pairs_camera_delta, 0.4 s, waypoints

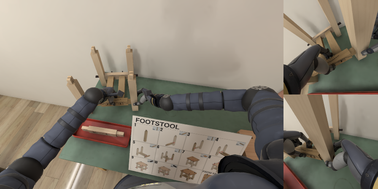R -38 33 753, -71 44 55, -4 -80 59, 30, tips 15 24 124, 23 68 125, 6 68 125, -10 43 56, -21 42 51. L -155 38 748, 13 59 79, 5 80 -60, 18, tips 16 -30 124, 25 -63 125, 6 -64 125, -10 -42 56, -22 -41 51. Base. Head -14 54. Camera 717, 0 -59 -81

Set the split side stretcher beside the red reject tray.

R: position x=+11 y=-2 z=-1 rotation rx=+0.1 ry=+0.0 rz=+0.1 grip=-15 thumb thumb_x=+4 thumb_y=+35 thumb_z=-14 index index_x=-2 index_y=-19 index_z=-6 middle middle_x=+0 middle_y=-17 middle_z=-7 ring ring_x=+0 ring_y=+0 ring_z=+0 little little_x=+1 little_y=-1 little_z=+1 | L: position x=+0 y=+1 z=+0 rotation rx=-0.1 ry=-0.1 rz=+0.1 grip=-15 thumb thumb_x=+3 thumb_y=-27 thumb_z=-10 index index_x=-3 index_y=+15 index_z=-5 middle middle_x=-1 middle_y=+14 middle_z=-6 ring ring_x=-1 ring_y=-1 ring_z=+0 little little_x=+1 little_y=+0 little_z=+0 | base forward=+0 left=+0 turn_left=+0.0
